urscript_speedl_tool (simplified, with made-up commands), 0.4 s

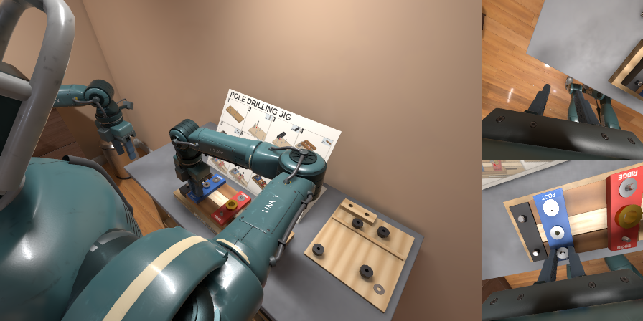R -150 536 476, -2 100 0, 72 2 -69, 21. L -390 475 587, -1 100 0, 88 0 -47, 47. Base. Camera 618, -2 66 75, 100 2 0

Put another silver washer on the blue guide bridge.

right: speedl(in_tool([0.000, 0.000, 0.013, 0.00, 0.00, 0.00]), a=5)
right: rq_move(255)
left: speedl(in_tool([0.000, 0.000, 0.000, 0.00, 0.00, 0.00]), a=5)
left: rq_move(147)
set_base([0.000, 0.000, 0.000])
